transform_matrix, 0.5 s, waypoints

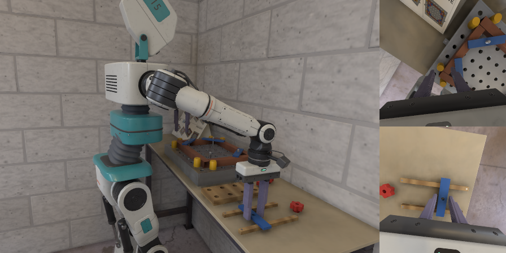R 192 -604 24, 0 0 -100, -98 19 0, 38. L 339 79 143, 0 -1 -100, 57 -82 1, 52. Base. Camera -353 -1058 424, 54 82 -19, 84 -54 3
right matrix: -0.190 -0.982 -0.002 0.192 -0.982 0.190 0.005 -0.604 -0.004 0.003 -1.000 0.024; gripper: 0.038
left matrix: 0.825 0.565 0.002 0.339 0.565 -0.825 -0.008 0.079 -0.003 0.007 -1.000 0.143; gripper: 0.052
base: 0.000 0.000 0.000

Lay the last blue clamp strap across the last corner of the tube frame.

right matrix: -0.188 -0.982 -0.001 0.192 -0.982 0.188 0.003 -0.604 -0.003 0.001 -1.000 0.025; gripper: 0.000
left matrix: 0.825 0.566 -0.002 0.328 0.566 -0.825 -0.002 0.201 -0.002 0.000 -1.000 0.142
